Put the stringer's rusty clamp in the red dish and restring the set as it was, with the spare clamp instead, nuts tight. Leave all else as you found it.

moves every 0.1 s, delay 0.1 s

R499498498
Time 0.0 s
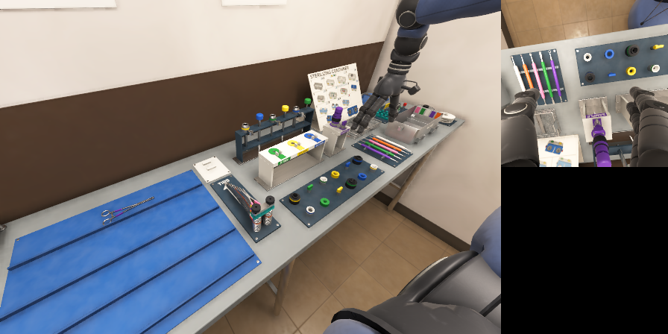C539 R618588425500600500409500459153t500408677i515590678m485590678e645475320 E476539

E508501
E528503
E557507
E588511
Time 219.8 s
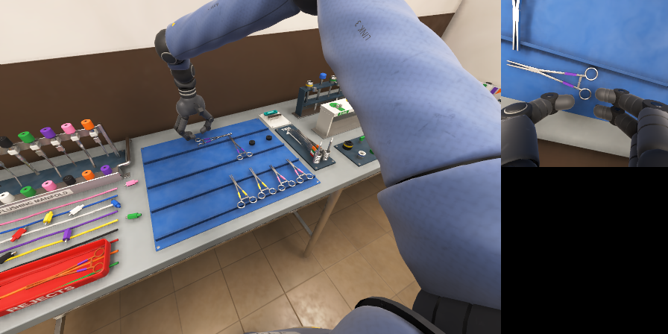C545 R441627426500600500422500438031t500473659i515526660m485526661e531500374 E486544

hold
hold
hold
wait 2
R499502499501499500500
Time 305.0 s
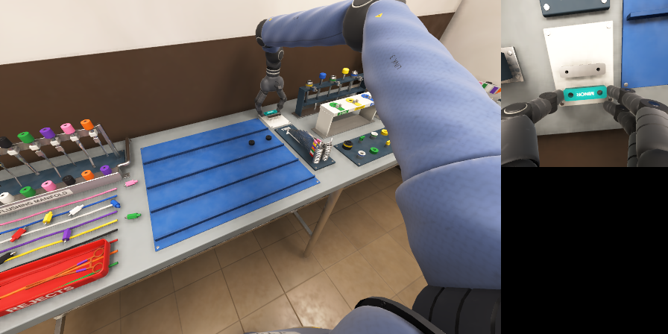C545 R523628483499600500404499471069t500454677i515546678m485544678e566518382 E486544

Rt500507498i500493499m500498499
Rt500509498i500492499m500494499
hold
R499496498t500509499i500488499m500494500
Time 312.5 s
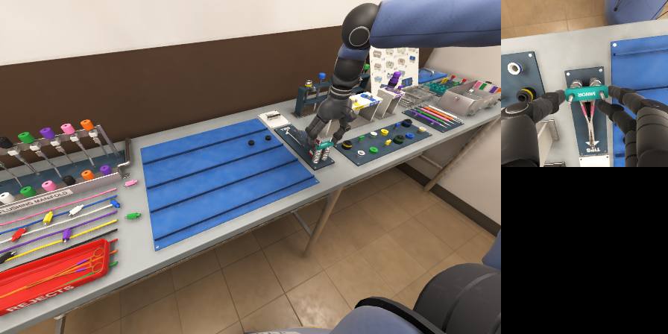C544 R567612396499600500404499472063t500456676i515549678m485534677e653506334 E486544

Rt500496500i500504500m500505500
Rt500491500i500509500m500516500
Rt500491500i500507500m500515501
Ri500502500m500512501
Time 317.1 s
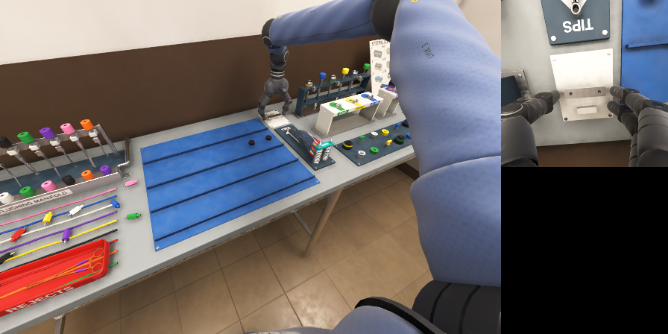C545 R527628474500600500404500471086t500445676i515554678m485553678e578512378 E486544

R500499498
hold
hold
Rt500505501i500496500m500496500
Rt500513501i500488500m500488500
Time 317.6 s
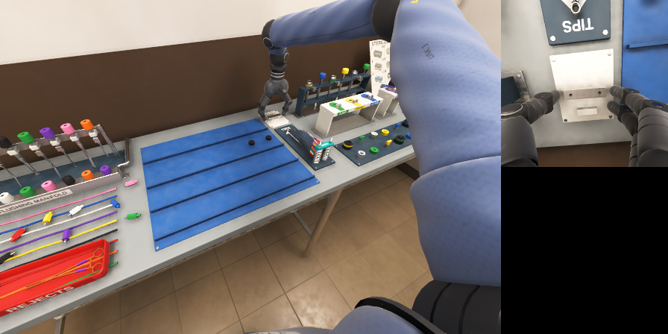C545 R528628474500600500404500471086t500445676i515554678m485553678e578513378 E486544

Rt500512500i500488500
Rt500501500i500499500m500499500
Rt500502499i500498499m500500499
Rt500506499i500495499m500498499
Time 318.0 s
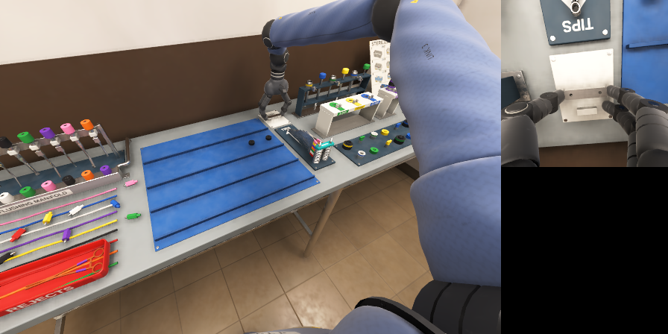C545 R528628474500600500404500471070t500453677i515547678m485545678e579513378 E486544

R499497499t500510498i500493499m500494499
R499493499
R499489498t500510499i500489499m500494500
R500484498i500488499m500495500
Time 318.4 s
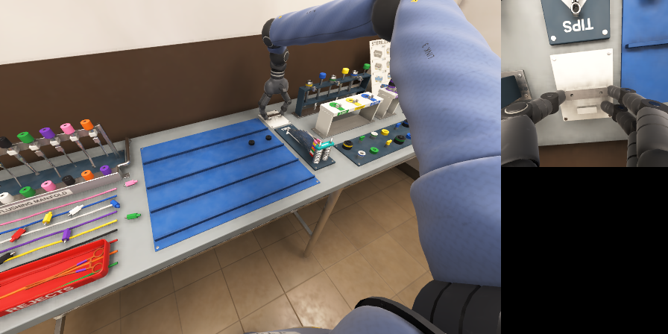C545 R528627474500600501404500471065t500457676i515548678m485540677e578512378 E486544

R500482498i500487499m500496500
R499486499t500509499i500486499m500497500
R499491499
hold
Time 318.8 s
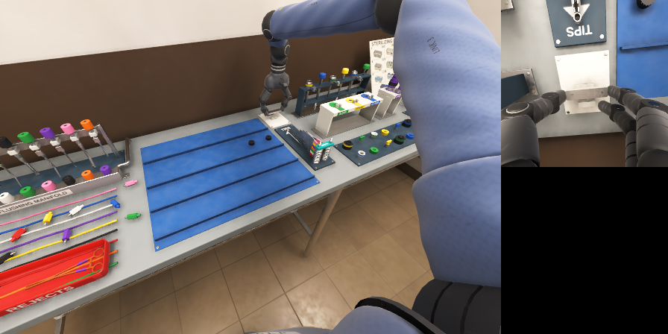C545 R528621474500600501404500471062t500457676i515548678m485536677e578509377 E486544

hold
hold
R499491498
R500484496
R504476488e505487495
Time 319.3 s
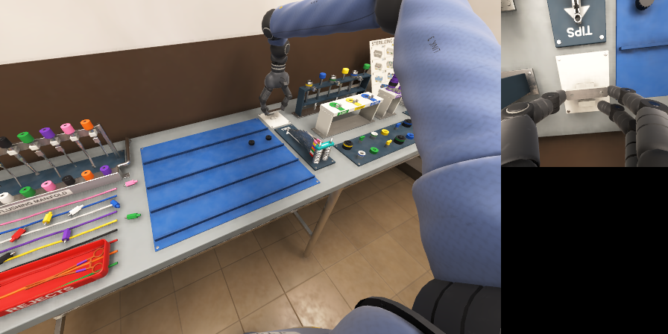C545 R528620474500600500404500471062t500458677i515548678m485535677e578508377 E486544

R510473478e518482490
R516476467e534484485
R520484458e542488483
R522487454e545490481
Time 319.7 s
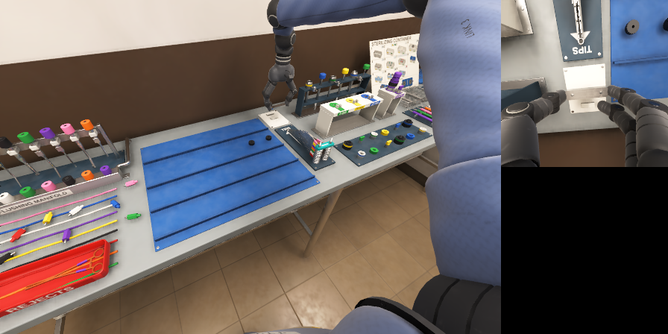C545 R533609463500600501404501471061t500458677i515548678m485535677e595498369 E486544

R521488454e543492480
R521488454e541495479
R521488453e540496478
R522487453e540497477
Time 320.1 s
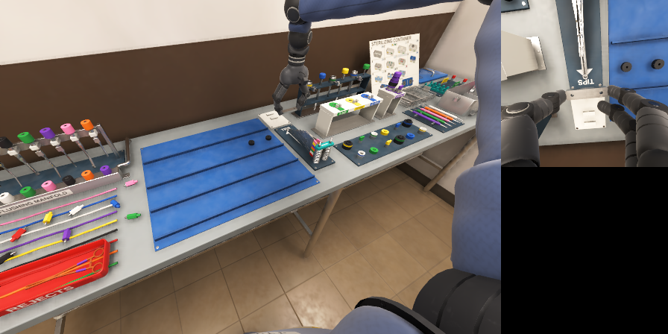C545 R543604443500600502404501471061t500458677i515548678m485535677e615494358 E486544

R522487454e539499476
R522488454e537500475
R521489454e536502475
R521490453e535504474
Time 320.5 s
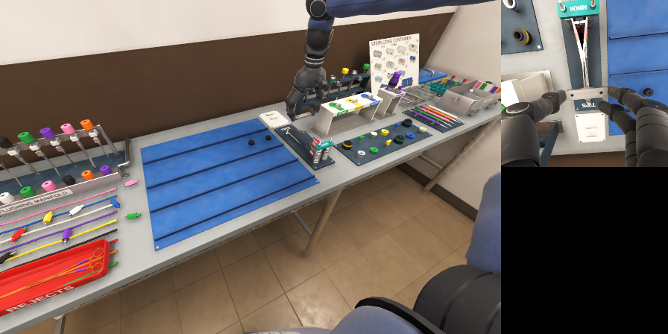C545 R552600426500600502404501471061t500458677i515548678m485535677e629493349 E486544

R522493453e535507474
R521497455e534511475
R519502458e531513477
R515508468e523514484
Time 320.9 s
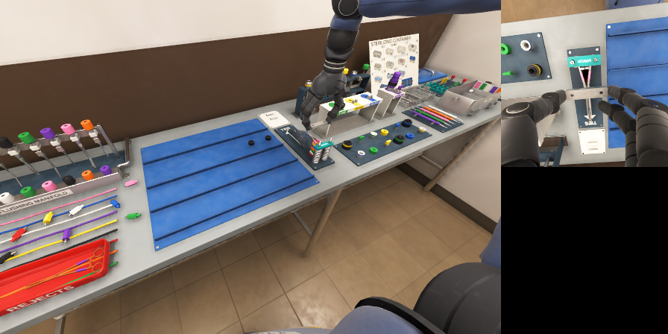C544 R562597406500600502404501471061t500458677i515548678m485535677e645495337 E486544

R509510480e515512491
R504510490e507509498
R501507496e504506500
R499502498
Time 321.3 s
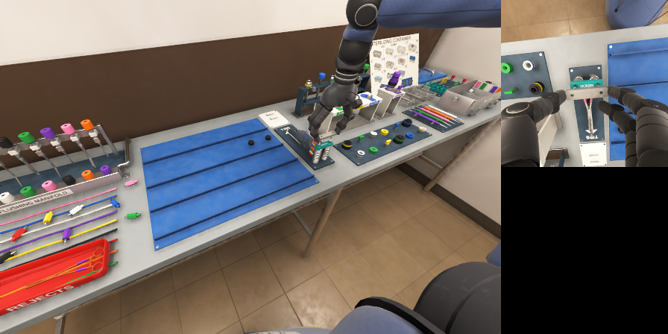C544 R567601396500600501404501471061t500458677i515548678m485535677e652500332 E486544

R499499498
hold
hold
hold
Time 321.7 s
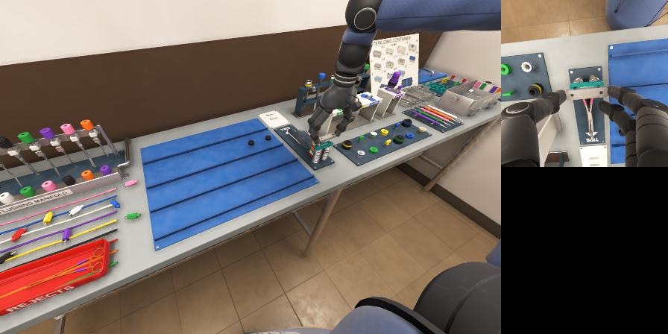C544 R567603396500600501404501471061t500458677i515548678m485535677e652500332 E486544

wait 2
R499499499500501500500
R498500499
R498501500
R499502499
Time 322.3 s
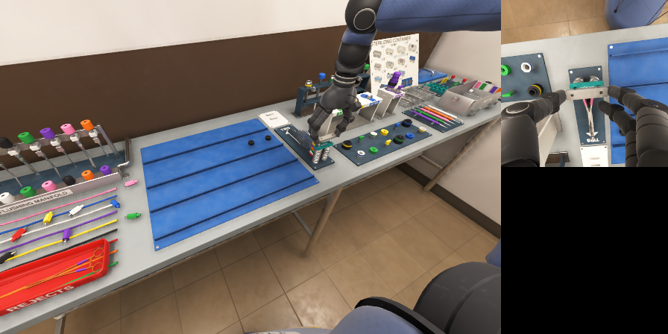C544 R567603396500600501404501472061t500458677i515548678m485535677e652500332 E486544

R499503499
R499504499
R499503499
R500503498
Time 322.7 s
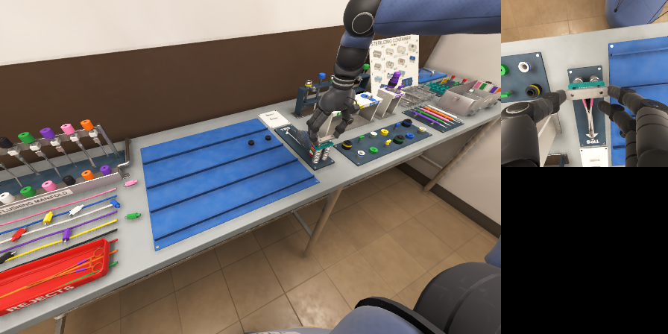C544 R567605396500600501404501472061t500458677i515548678m485535677e652501333 E486544

R499503498
R499503499
R499503499
R499503499
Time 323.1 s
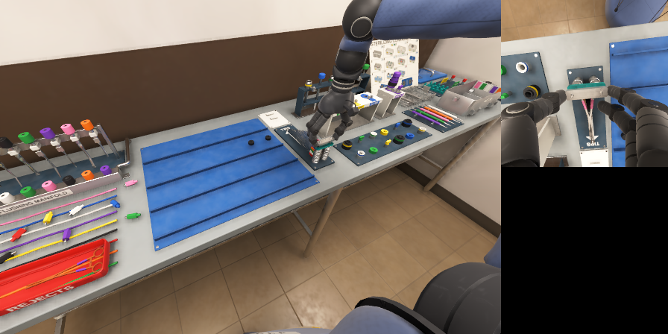C544 R567607396500600501404501472061t500458677i515548678m485535677e652502333 E486544

hold
R499498499
hold
hold
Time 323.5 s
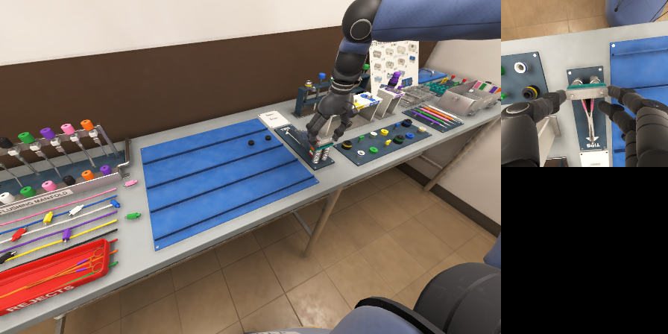C544 R567608396500600501404500472061t500458677i515548678m485535677e652503334 E486544

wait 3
Rt500506499i500490499
Rt500502500i500497500
Rt500499500i500501500m500501500
Rt500498500i500502500m500503500
Rt500497500i500503500m500504500
Rt500495500i500504500m500506500
Rt500490500i500510500m500516501
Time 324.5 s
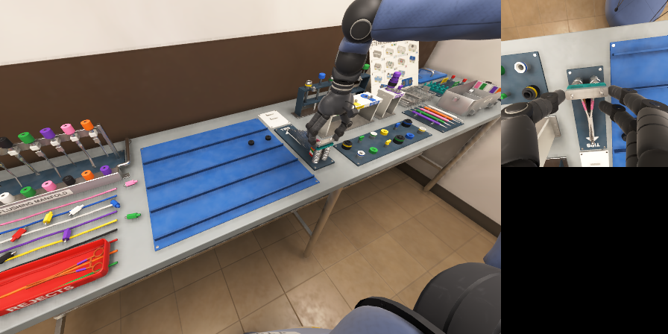C544 R567608396500600501404501472067t500455677i515551678m485538677e652503334 E486544

Ri500506500
Ri500502500
Ri500496500
hold
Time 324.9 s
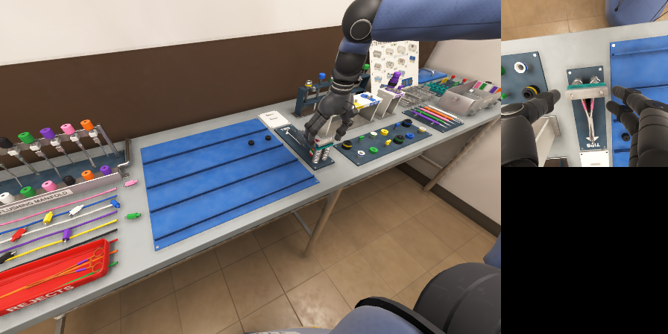C544 R567608396500600501404501472086t500445677i515556678m485552678e652503334 E486544

hold
R499497498
R499494498m500501500
R499490499
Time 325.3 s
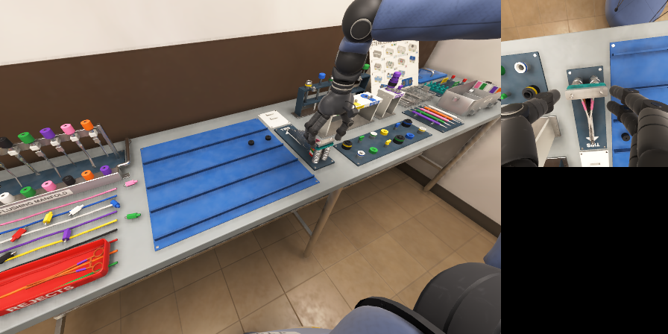C544 R566607396500600501404501472085t500445677i515553678m485553678e652502333 E486544

R500487499
R500486498
R499489498
R499493499
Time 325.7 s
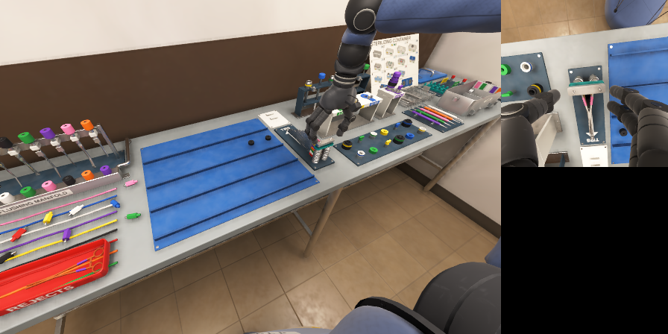C544 R567603396500600501404500472086t500445677i515553678m485553678e653501332 E486544

hold
hold
R499498498t500501500m500499500
R499493498t500509500i500491500m500491500
R497487499500499500500t500512500i500488500m500488500
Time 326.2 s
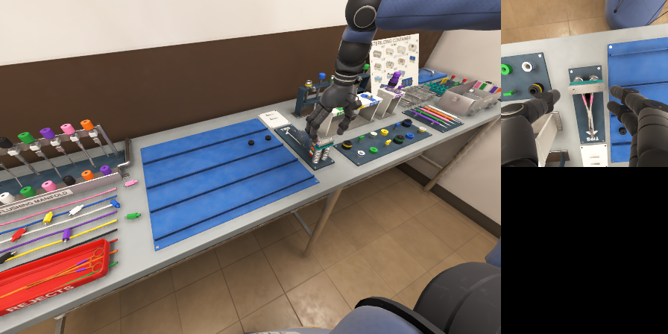C544 R567602396500600501404501472085t500446677i515553678m485553678e652500332 E486544

R487483503500494500500t500512500i500488500m500488500e489485503
R476483507500487500500t500512500i500488500m500488500e477471506
R464490512500479500500t500512500i500488500m500488500e467472515
R456498515500474500500t500512500i500487500m500488500e463481524
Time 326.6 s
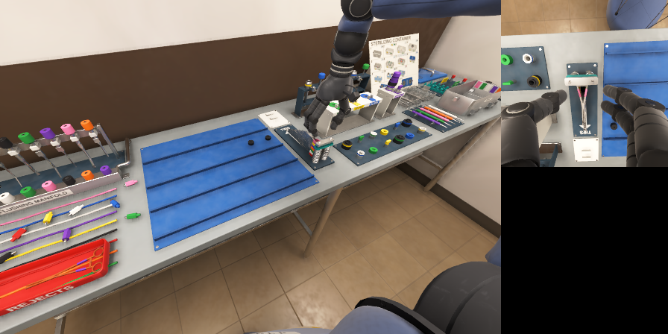C544 R561596398500600501408500462059t500459677i515540679m485540678e646493334 E486544

R454507515500473500500t500503499i500497499m500497499e462490528
R455511516501474500500t500503500i500497500m500497500e463495527
R456514515501474500500t500503499i500497499m500497499e463499527
R455515514501474501500t500507499i500494499m500494499e465506528
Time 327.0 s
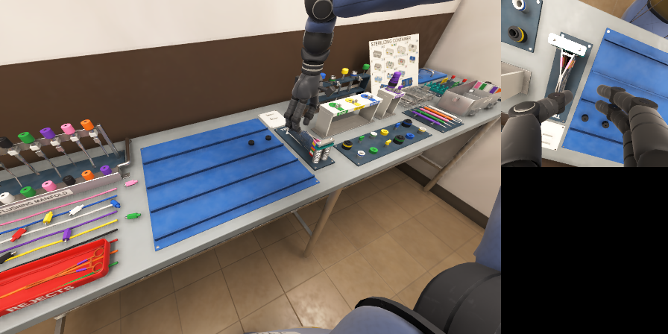C544 R542598405501600500430501429041t500468676i515531678m485531678e629485345 E486544

R455517514501474501500t500501500i500499500m500499500e465510528
R456517515500474501500t500504499i500497499m500497499e462508526
R455516515500474501500t500498501i500500501m500501501e459505524
R455516514501474500500
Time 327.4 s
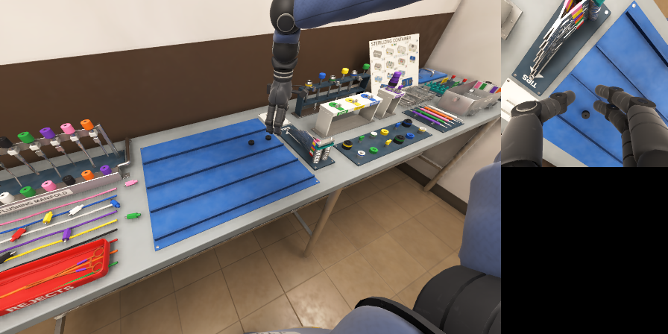C545 R522606412500600499464500407032t500473676i515527678m485527677e610486357 E486544

R457517514501474500500m500501501e462512522
R462518513501476501500e467516520
R474520509501484501500
R486518504501493501500
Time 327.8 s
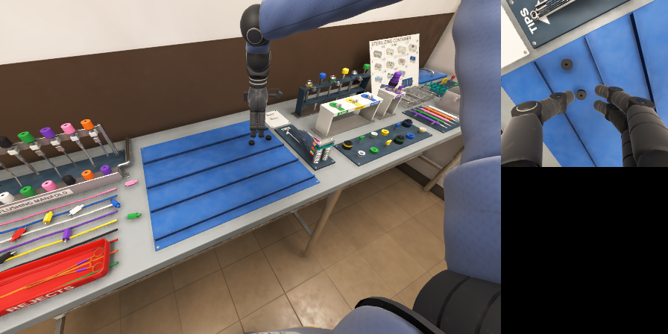C545 R504614418501600499502499400034t500471677i515527678m485528678e592490366 E486544

R495513500e499515508
R499507499e504515506
R499503499501500500500e503510504
Re501506503
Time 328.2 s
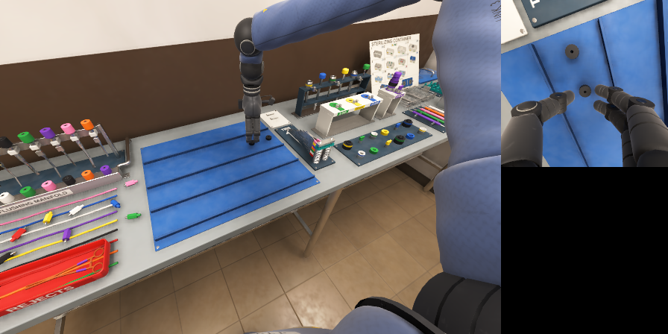C545 R500621420500600500509500400034t500471677i515527678m485528678e589495369 E486544

hold
hold
R500503498
R500507498
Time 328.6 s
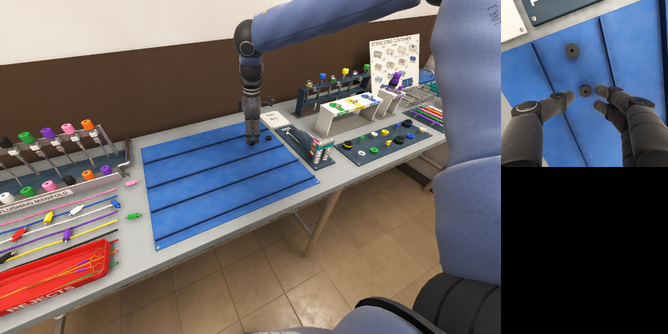C545 R500622420500600500509500400034t500471677i515527678m485528678e589496370 E486544

R500510498
R499511498
R499508499
R499504499
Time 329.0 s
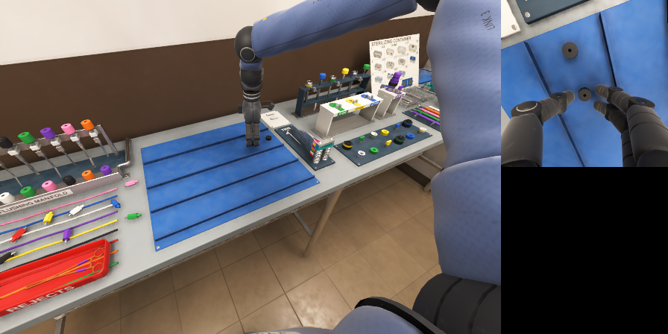C545 R500627419500600500509500400034t500471677i515527678m485528678e589499371 E486544

R499501499
hold
hold
Rt500504500i500495500m500495500
Rt500505500i500494500
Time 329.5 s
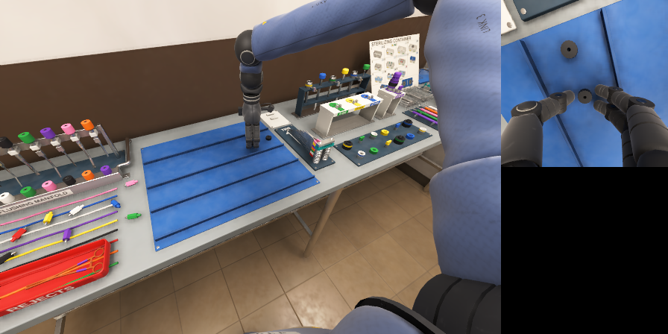C545 R500628419500600500509500400034t500471677i515527678m485528678e589500371 E486544

Rt500505500i500494500m500494500
Rt500505500i500494500m500494500
Rt500505500i500494500m500495500
Rt500505500i500494500m500494500
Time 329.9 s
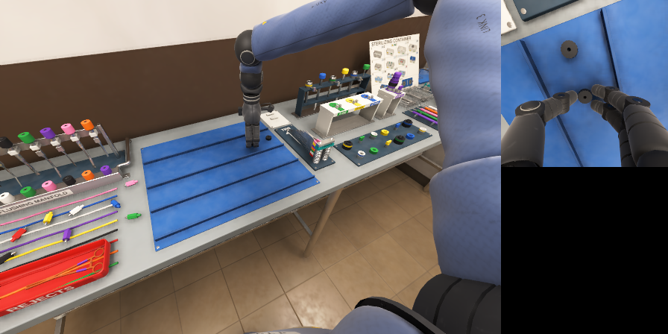C545 R500628419500600500509500400020t500478677i515520679m485521678e589500371 E486544

Rt500505500i500494500m500494500
Rt500500499i500499499m500494500
Rt500503499i500496498m500498499
Rt500507497i500494497m500497498
